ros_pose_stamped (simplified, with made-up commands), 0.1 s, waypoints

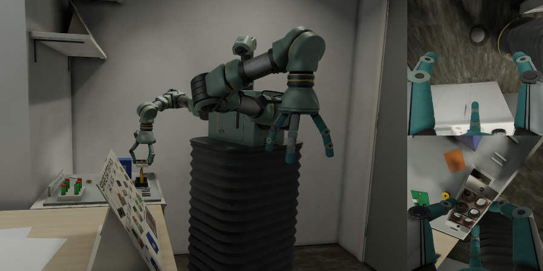R 244 -435 124, 3 -1 -100, -91 41 -3, 60, tips 0 -46 145, 29 18 144, -29 17 145. L 330 500 334, 0 0 -100, 0 -100 0, 142, tips 0 82 147, 71 -41 147, -71 -41 147. Base. Camera 971 996 470, -59 -79 -13, -80 60 3
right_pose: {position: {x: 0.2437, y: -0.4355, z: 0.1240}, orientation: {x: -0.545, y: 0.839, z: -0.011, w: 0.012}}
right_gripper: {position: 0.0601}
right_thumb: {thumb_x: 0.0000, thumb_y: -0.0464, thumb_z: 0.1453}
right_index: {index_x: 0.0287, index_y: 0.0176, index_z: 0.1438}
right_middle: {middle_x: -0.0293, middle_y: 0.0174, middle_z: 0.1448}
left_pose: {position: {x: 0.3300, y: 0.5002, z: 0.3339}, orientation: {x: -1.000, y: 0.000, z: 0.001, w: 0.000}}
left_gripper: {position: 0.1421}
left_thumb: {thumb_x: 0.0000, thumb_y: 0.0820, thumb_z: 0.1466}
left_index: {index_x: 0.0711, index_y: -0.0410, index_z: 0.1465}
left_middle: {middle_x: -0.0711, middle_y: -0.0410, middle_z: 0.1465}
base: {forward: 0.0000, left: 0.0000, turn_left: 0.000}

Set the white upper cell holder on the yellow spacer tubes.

right_pose: {position: {x: 0.2437, y: -0.4352, z: 0.1119}, orientation: {x: -0.544, y: 0.839, z: -0.011, w: 0.011}}
right_gripper: {position: 0.0447}
right_thumb: {thumb_x: 0.0000, thumb_y: -0.0234, thumb_z: 0.1399}
right_index: {index_x: 0.0249, index_y: 0.0024, index_z: 0.1401}
right_middle: {middle_x: -0.0259, middle_y: 0.0018, middle_z: 0.1415}
left_pose: {position: {x: 0.3303, y: 0.5007, z: 0.3335}, orientation: {x: -1.000, y: 0.000, z: 0.001, w: 0.000}}
base: {forward: 0.0005, left: 0.0004, turn_left: 0.000}
